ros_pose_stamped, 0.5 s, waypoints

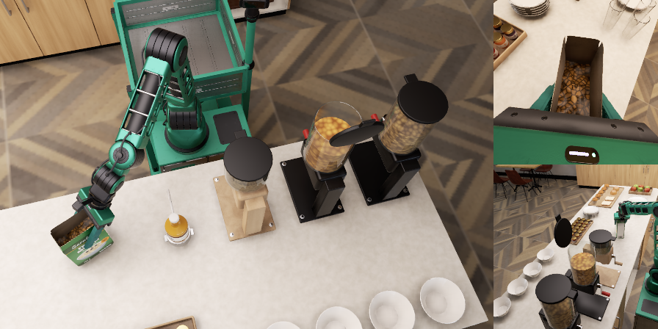R 664 -474 134, 22 -53 -82, -92 -38 0, 74. Camera 1228 -149 1612, -41 15 -90, 27 96 4
pose: {position: {x: 0.6641, y: -0.4743, z: 0.1341}, orientation: {x: 0.792, y: -0.531, z: 0.251, w: 0.166}}
gripper: {position: 0.0743}

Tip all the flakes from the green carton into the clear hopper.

pose: {position: {x: 0.6636, y: -0.4744, z: 0.1341}, orientation: {x: 0.792, y: -0.531, z: 0.250, w: 0.167}}
gripper: {position: 0.0607}
